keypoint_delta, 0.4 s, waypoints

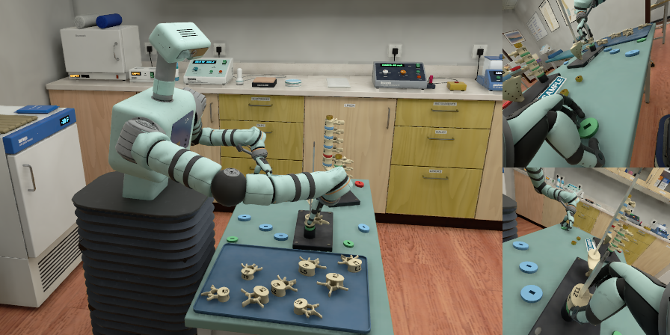R 171 644 1239, -34 93 10, 30 1 95, 21, tips 12 16 105, 12 61 105, 5 37 53. L 25 726 1664, -26 93 -27, -73 0 69, 25, tips 13 -13 90, 14 -65 91, 5 -37 62. Base. Camera 724, 0 36 93, 100 1 0

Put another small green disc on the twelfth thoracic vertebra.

R499510500506500515496500486t501518496i503482496m500500500 L500500500503500497497500503t500499500i500500500m500500500 B500500500
